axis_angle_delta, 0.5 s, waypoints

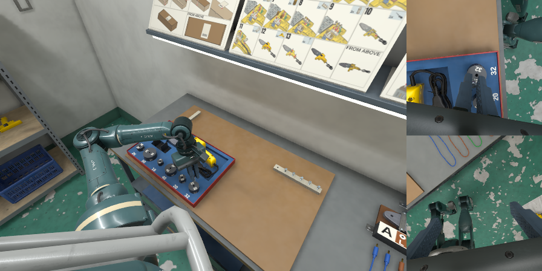R 381 -292 1158, 0 0 -100, 0 -100 0, 110. L 301 367 918, 2 -23 -97, -100 -6 -1, 9. Base. Camera 152 -43 1561, 30 64 -71, 89 -46 -4

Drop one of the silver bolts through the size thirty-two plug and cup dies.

right position: 0.0 0.0 0.0
left position: -0.9 0.2 -1.4; rotation: 0.22 0.50 -0.84 1.4; gripper: 0.0
